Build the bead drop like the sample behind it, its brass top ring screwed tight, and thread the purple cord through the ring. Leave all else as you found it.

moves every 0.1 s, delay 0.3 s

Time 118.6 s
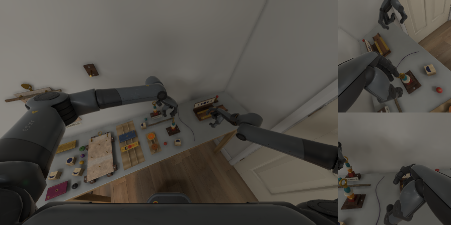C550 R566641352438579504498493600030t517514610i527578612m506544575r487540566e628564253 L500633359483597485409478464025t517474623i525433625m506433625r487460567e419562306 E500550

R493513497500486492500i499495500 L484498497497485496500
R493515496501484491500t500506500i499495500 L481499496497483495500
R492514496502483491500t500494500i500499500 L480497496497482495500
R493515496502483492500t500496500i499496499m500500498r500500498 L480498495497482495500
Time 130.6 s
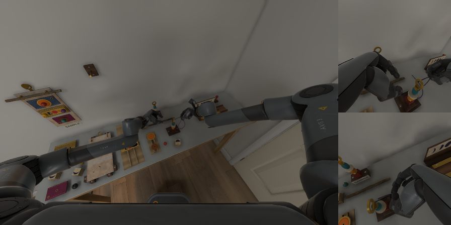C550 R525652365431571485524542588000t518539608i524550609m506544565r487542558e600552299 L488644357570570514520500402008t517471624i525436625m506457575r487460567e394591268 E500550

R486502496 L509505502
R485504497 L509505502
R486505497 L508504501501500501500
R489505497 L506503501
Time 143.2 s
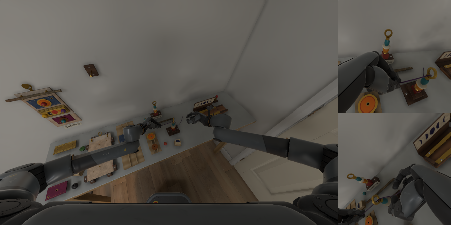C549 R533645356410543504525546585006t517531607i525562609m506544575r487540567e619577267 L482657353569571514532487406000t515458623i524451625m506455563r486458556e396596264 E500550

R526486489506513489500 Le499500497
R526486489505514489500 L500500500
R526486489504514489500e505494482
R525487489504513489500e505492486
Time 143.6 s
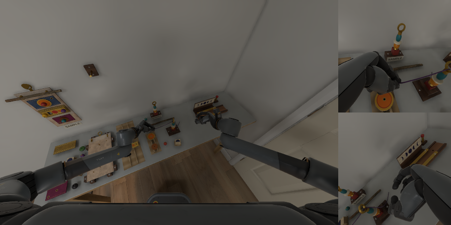C550 R546639352421557525548531582006t517531607i525562609m506544575r487540567e624581250 L473663351570571514532487406000t514458623i524451625m506455563r486458556e393595258 E500550

R525487489504513488500e504493488
R525487490503514488500e503495491
R525487490503514488500e502495494
R524489490502513488500e501496496
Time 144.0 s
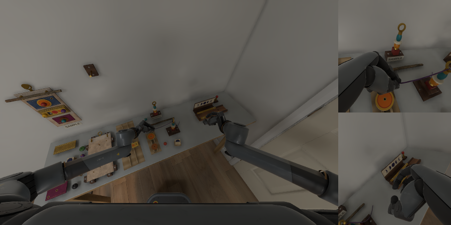C550 R558633347439567543568516572006t517531607i525562609m506544575r487540567e626578241 L473663351569571514532487406000t514458623i524451625m506455563r486458556e393595258 E500550

R523489491502513488500e501497498
R519491493502511490500
R513495495501508493500
R507498497
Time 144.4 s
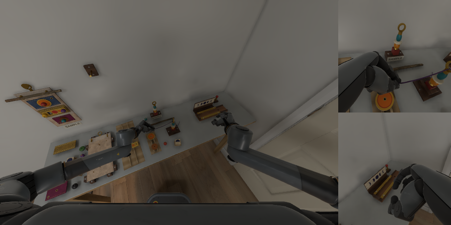C550 R570628343462574555582499557006t517531607i525562609m506544575r487540567e627576238 L473663351569571514532487406000t514458623i524451625m506455563r486458556e393595258 E500550

R502499499
hold
hold
hold
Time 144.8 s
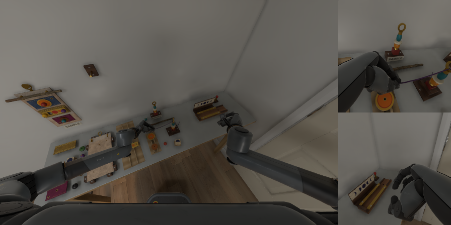C550 R577625341478577560588489547006t517531607i525562609m506544575r487540567e627575237 L473663351569571514532487406000t514458623i524451625m506455563r486458556e393595258 E500550

hold
L500500500500499500500t503490497i499509496
L500500500500498500500t503500499i500500499m500501504r500501504
L500500500500497500500t502512500i501485502m500501509r500501505
L500499500500497500500t502518500i501485500m500499508r500503507
L500499499500498500500t503519500i502479499m500500506r500502507
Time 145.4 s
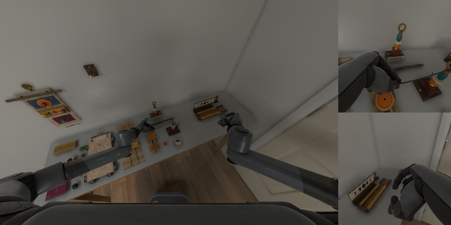C550 R577625341477577560588489547006t517531607i525562609m506544575r487540567e627575237 L473663351569571514533487406000t514458623i524451624m506455563r486458556e393596258 E500550

L500498499500498500500t501511500i501488499m500500504r500501505
L499490500500499500500t501503500i501494500
L499479500500501500500r500499501
L495469499500502500500t500499500
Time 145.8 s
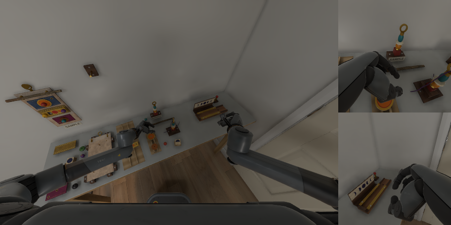C550 R577625341477577560588489547006t517531607i525562609m506544575r487540567e627575237 L473663351569571517536487408014t517476623i525434624m506456573r487461565e394597256 E500550

L491464498500502500500e480468506
L488461498500502500500
L486461497500502500500
L488467497500502500500
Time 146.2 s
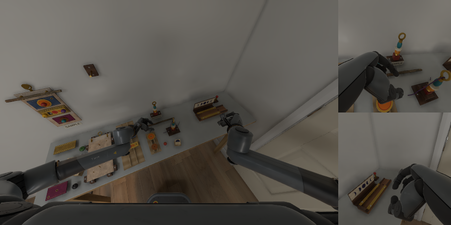C550 R577625341477577560588489547006t517531607i525562609m506544575r487540567e627575237 L472653351569571516535487407017t517476623i526431625m506456575r487460566e390592257 E500550

L491476498500502500500
L496488500
L499496500
hold
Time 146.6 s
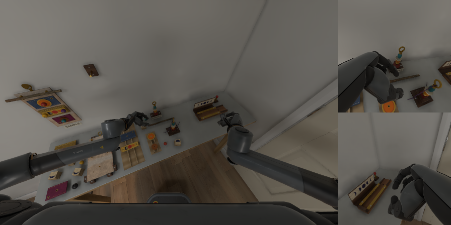C550 R577625341477577560588489547006t517531607i525562609m506544575r487540567e627575237 L466638350569571515533487406016t517476623i526431625m506456575r487460567e382577258 E500550

hold
hold
hold
hold
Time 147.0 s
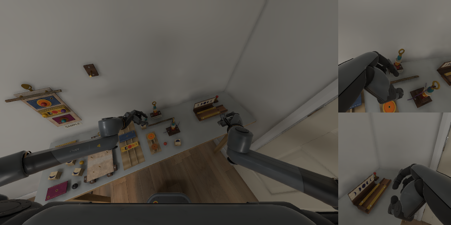C550 R577625341477577560588489547006t517531607i525562609m506544575r487540567e627575237 L466635350569571515533487406016t517476623i526431625m506456575r487460567e381573257 E500550

hold
hold
hold
L500500500
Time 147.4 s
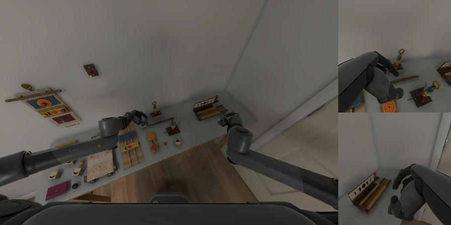C550 R577625341477577560588489547006t517531607i525562609m506544575r487540567e627575237 L466635350569571515533487406016t517476623i526431625m506456575r487460567e381573258 E500550

hold
hold
hold
hold
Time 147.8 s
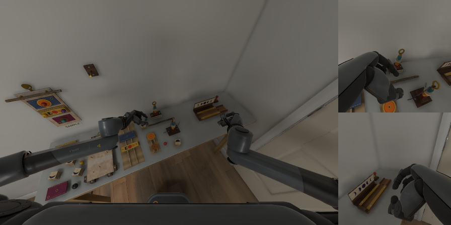C550 R577625341477577560588489547006t517531607i525562609m506544575r487540567e627575237 L466635350569571515533487406016t517476623i526431625m506456575r487460567e381573258 E500550

done
